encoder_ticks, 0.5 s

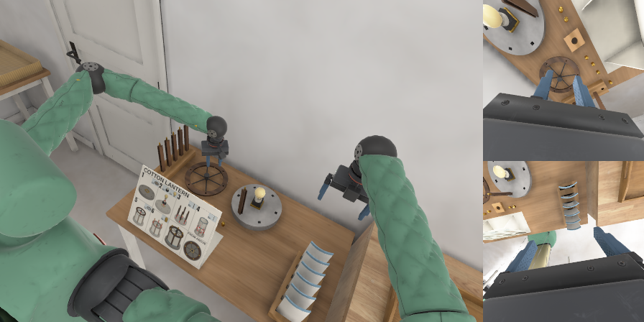R joints 3 113 10 115 116 -91 26, 570 -551 1350, 0 0 -100, 0 -100 0, 110. L joints 95 26 -101 105 -88 80 -63, 719 -36 1060, 0 0 -100, -63 78 0, 40. Torso joints 770. Base. Camera 2 -463 1981, 63 26 -73, 49 -86 11
2081,3331,2159,3354,3364,1012,2349,110,3132,2340,895,3239,1045,2953,1337,40,770,0,0,2048

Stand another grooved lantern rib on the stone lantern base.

2080,3331,2158,3353,3363,1012,2348,110,3143,2488,883,3303,1040,2963,1064,40,770,0,0,2048
